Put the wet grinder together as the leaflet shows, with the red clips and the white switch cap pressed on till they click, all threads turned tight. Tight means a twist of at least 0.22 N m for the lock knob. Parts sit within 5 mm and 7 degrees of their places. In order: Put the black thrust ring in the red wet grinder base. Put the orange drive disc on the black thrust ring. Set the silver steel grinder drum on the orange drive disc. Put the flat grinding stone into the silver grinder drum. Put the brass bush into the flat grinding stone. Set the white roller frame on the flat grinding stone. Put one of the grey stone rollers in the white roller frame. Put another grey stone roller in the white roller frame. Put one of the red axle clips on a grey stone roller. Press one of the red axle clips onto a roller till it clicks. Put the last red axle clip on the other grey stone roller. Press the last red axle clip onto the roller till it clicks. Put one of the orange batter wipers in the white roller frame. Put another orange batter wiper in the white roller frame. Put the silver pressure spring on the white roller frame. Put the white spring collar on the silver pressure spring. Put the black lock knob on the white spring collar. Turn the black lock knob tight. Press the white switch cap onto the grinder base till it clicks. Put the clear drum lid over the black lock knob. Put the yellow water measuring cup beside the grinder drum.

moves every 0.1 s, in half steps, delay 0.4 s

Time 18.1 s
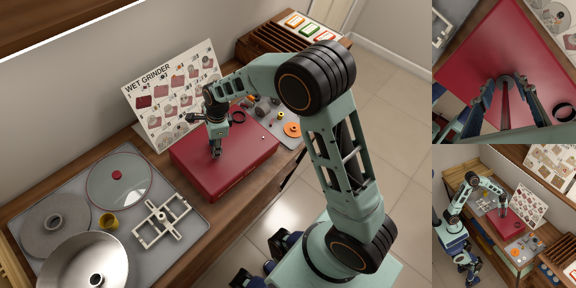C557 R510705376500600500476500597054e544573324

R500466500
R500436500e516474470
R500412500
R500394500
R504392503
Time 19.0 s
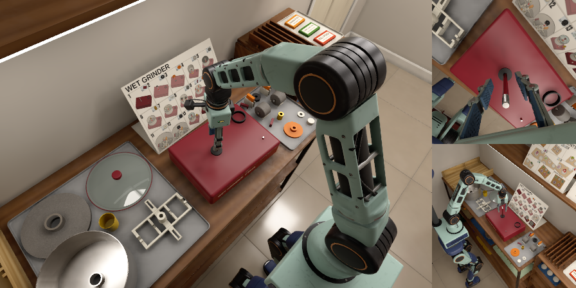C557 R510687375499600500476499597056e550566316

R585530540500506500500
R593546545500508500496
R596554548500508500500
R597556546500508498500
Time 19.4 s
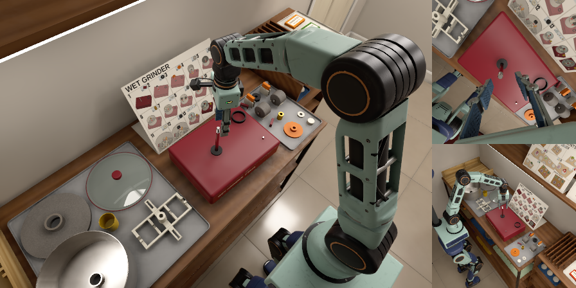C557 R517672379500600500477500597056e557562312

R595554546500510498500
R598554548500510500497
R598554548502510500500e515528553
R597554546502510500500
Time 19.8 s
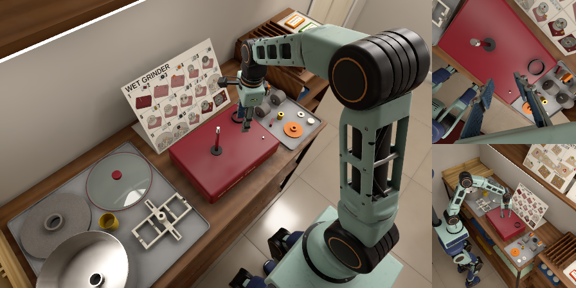C557 R536681389499600500482500598050e560564319

R595554546502510500500
R596554548500510498497
R598554548500508498500
R595552546502506500500
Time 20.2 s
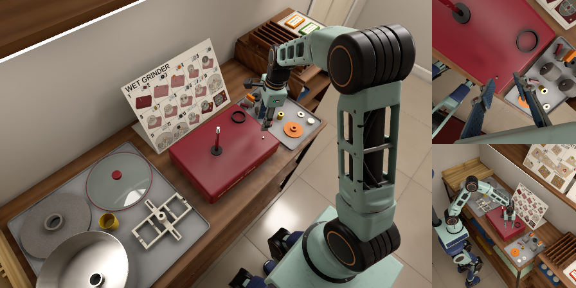C557 R557693399500600499490500599047e564569330

R591550543502506500500
R579544539502506498500
R556534530502504498500
R534520517
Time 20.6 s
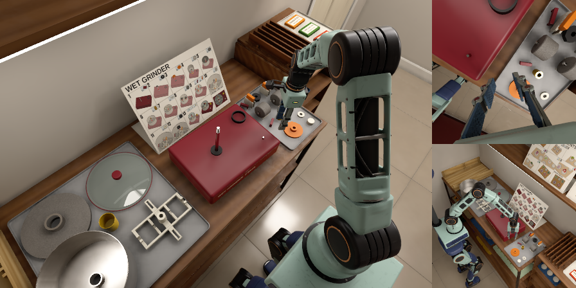C557 R578705409500600499496501600044e571578344

R517508506
hold
hold
hold
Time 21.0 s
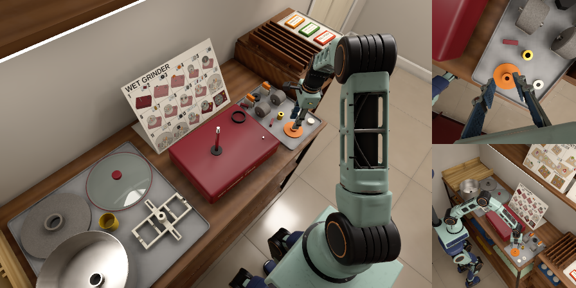C557 R595714417500600499500501600044e579587353

R500510500
R500522500
R500536500
R498540502e496524516
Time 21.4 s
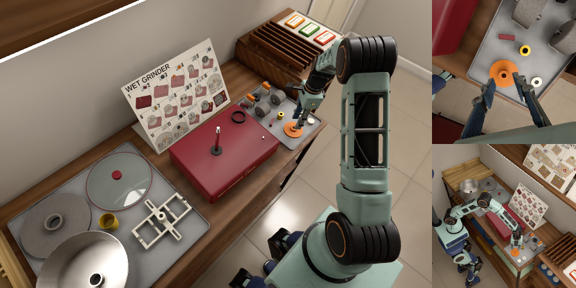C557 R597715418500600500500500600044e581588354

R498536500e496522516
R498524500e499514510
R502512500e501508504
R502504500e500502502
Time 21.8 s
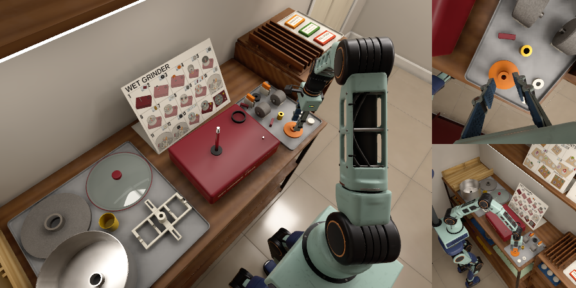C557 R597720418500600500500500600044e581590356

R500500500
hold
R500500500500500500474
R500500500
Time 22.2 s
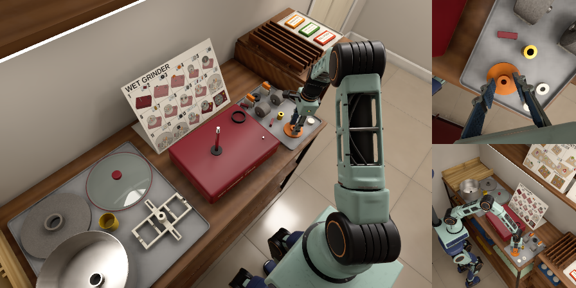C557 R597726418500600500500500600044e580594358

hold
hold
hold
hold
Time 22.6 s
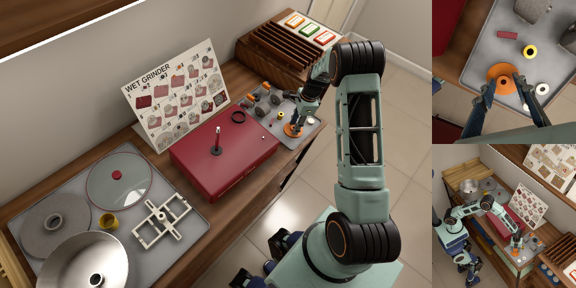C557 R597726418500600500500500600042e580594358

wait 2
R498486498
R494468497
R479442491
R458424480500498500500
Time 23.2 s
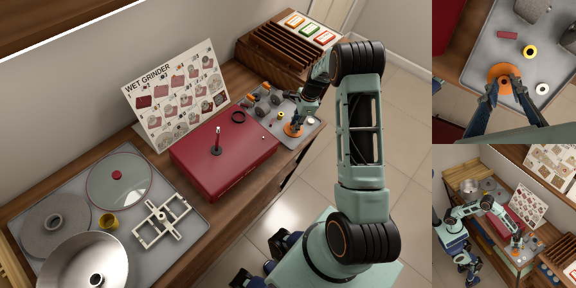C557 R597726418500600500500500600027e580594358

R436418467498496500500
R421422461498494500500
R413426458498494500500
R411430455498492500500
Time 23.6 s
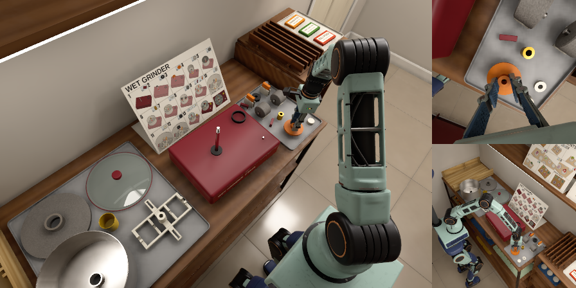C557 R595719417500600500500500600027e579589355

R409432455498492500500
R407432455498492500500
R407434457498490500500
R407434455498490502500
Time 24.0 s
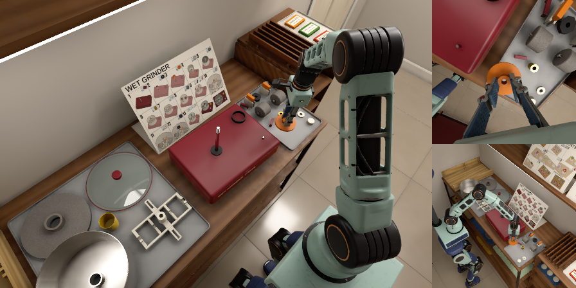C557 R579702409500600501497499600027e571576342

R409436455498490502500
R409436455500490500500
R407436457500492500500
R407436455498492500500e486488456
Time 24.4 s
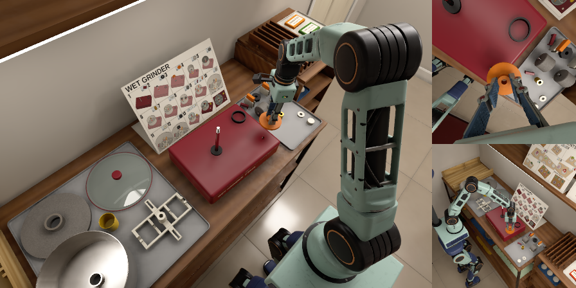C557 R559687400501600501490499600027e565567328

R403442454498492500500e483492463
R403454454498492500500e484494473
R411472457500494502500e482498481
R423492461500494502500
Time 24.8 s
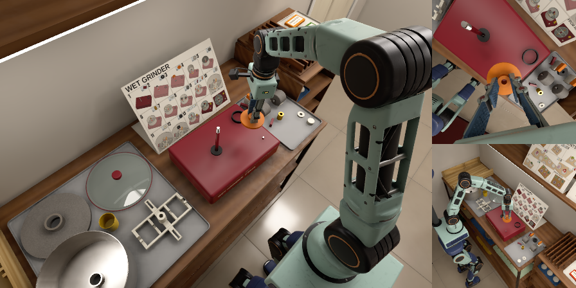C557 R539673390501600501483499599027e563561316

R449506475
R473512488
R492510497
R498504498
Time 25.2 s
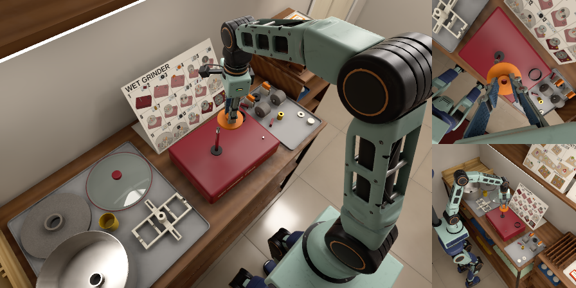C557 R519663380501600500478500598027e559560309

hold
hold
R498506500
R496512499
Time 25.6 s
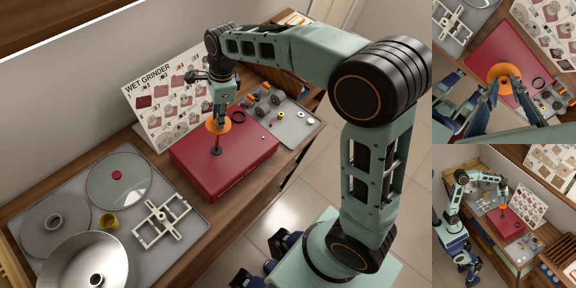C557 R512665376500600500476500597027e557561309

R498516500
R500514500
R500512500
R500510500
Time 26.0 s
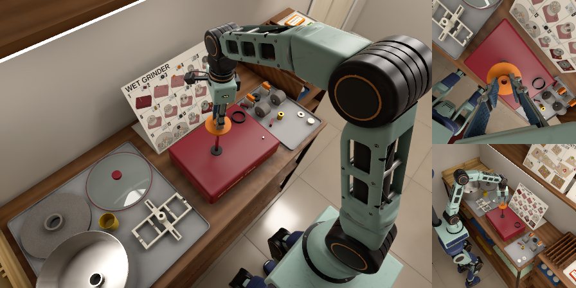C557 R511665376500600500476500597027e557561309

hold
hold
R498504502
hold
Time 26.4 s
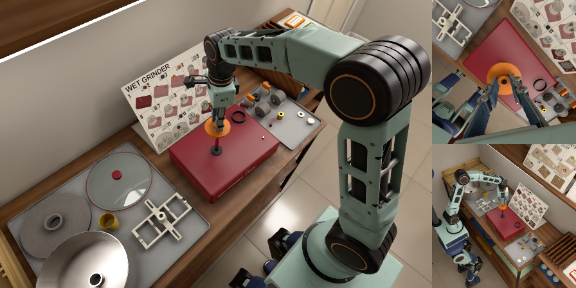C557 R511668376500600500476500597027e556561310

hold
R498502500
R498502498
hold
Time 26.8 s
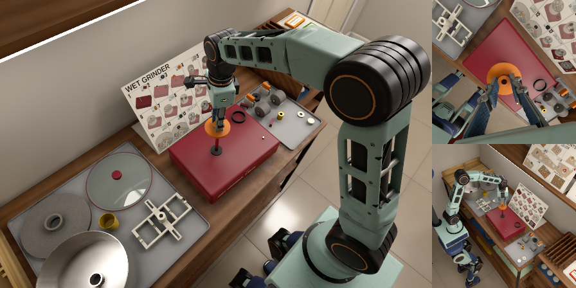C557 R511668376500600500476500597027e556561310

R500504498
R502504498
hold
R504504501
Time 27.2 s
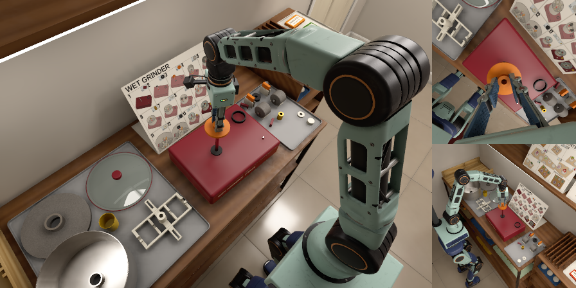C557 R511668376500600500476500597027e556561310

hold
R502504502
R499504504
R498504502
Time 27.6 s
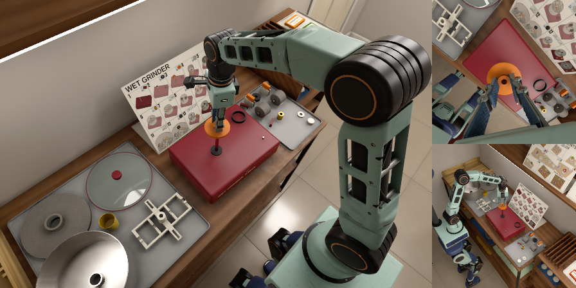C557 R511668376500600501476499597027e556561310

hold
R500506498
hold
hold
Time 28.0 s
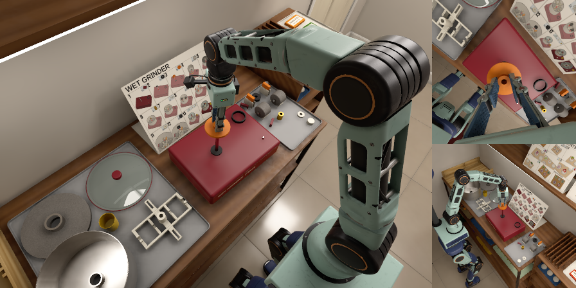C557 R511668376500600500476500597027e556561310

R498504502
R497504504
R495502503
R496502499
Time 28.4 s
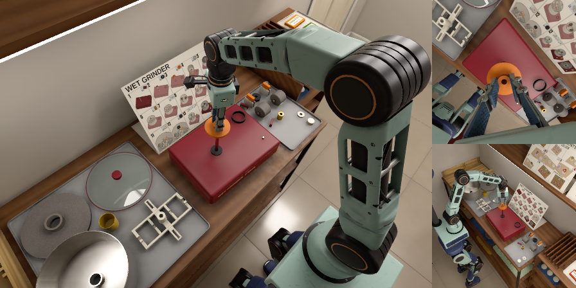C557 R511668376500600501476499597027e556561310

hold
R499502494
hold
R501502494
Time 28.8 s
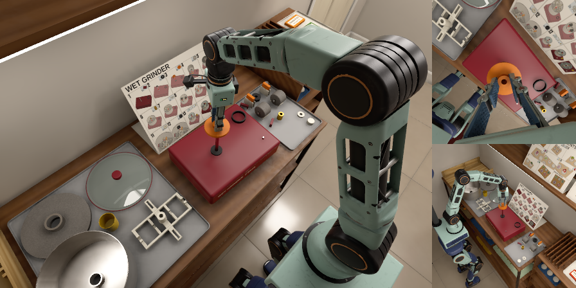C557 R511668376500600500476500597027e555562311

R503502496
R504502499
R506504501
R506504501
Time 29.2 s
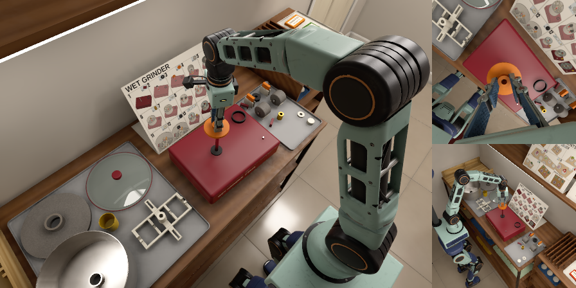C557 R510668376500600501476499597027e556561310

R506504503
hold
R503504505
R501504506
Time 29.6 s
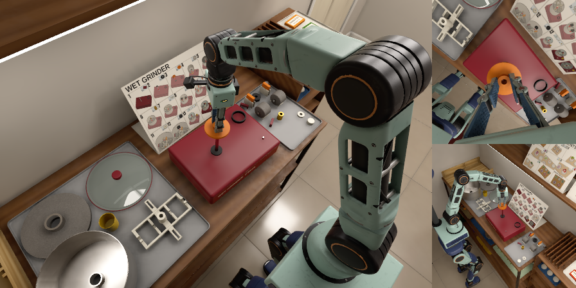C557 R511668375500600500476499597027e556561310

R499502506
R495498503
hold
R494498501
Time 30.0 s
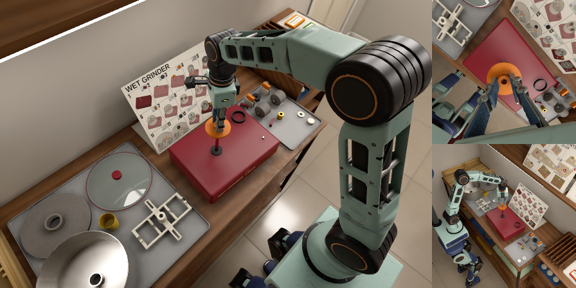C557 R512668376500600500476500597027e556561310

R494500499
R496502497
hold
hold
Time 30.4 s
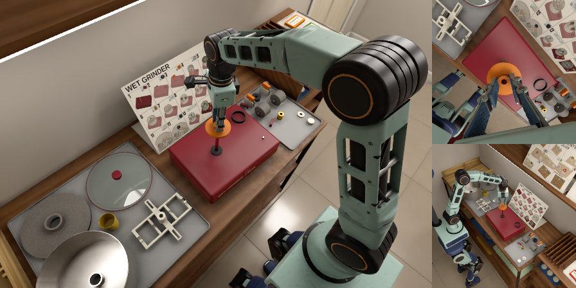C557 R511669376501600500476500597027e556562311

hold
R498510500
R498520500
R498526500
R500524500
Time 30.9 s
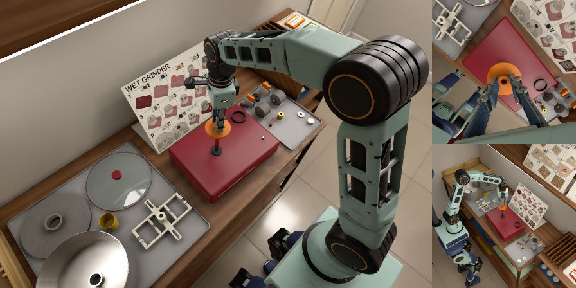C557 R511669376501600500476500597027e556562311

R500514500
hold
R500500500
hold
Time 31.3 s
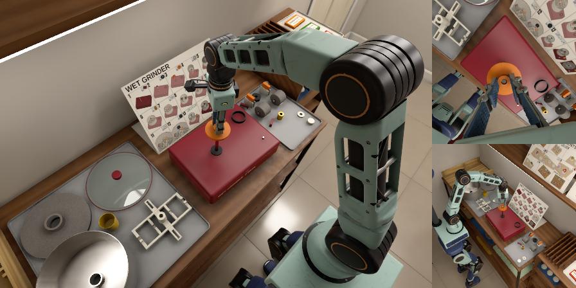C557 R511673376500600500476500597027e555562312

R500502500
R500512500
R500528500
R500550500
R500566500
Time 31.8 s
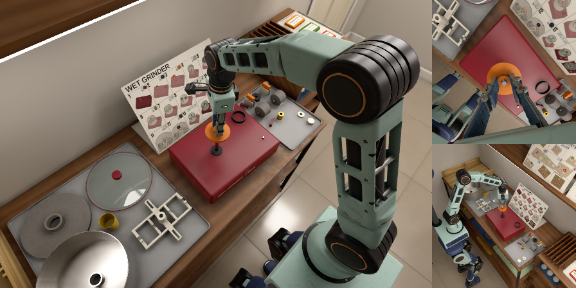C557 R511675376500600500476500597027e554563312

R500576500
R500576500
R500568500
R500554500
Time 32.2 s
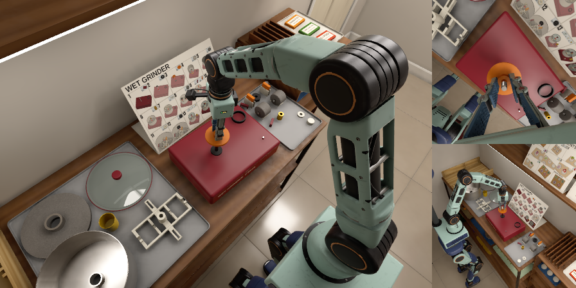C557 R511683376500600500476500597027e553564314

R500536500
R500524498
R500510500
R500502500
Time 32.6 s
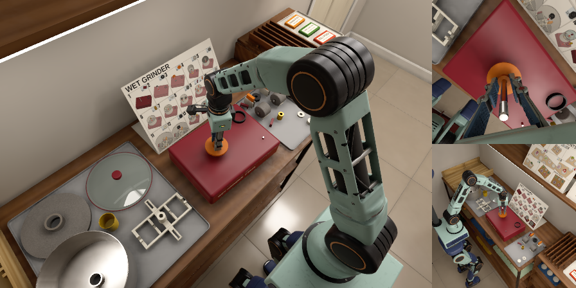C557 R511698376500600500476500597027e547570320

hold
hold
R500500500500500500515
hold
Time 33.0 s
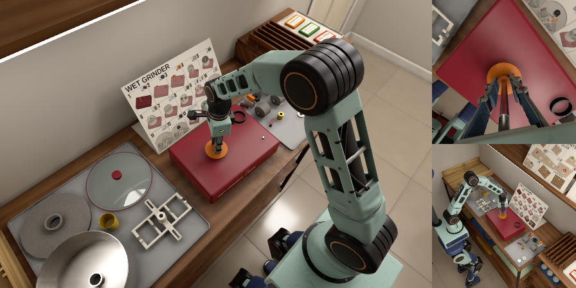C557 R511703376500600500476500597027e545572323

hold
hold
hold
hold
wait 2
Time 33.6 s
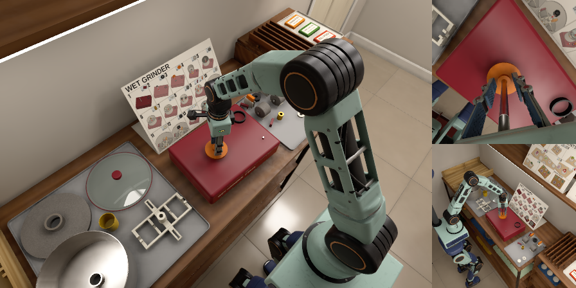C557 R511703376500600500476500597042e545572323

R500484500
R500466500
R500434500
R500408500
R500388500
R500386500
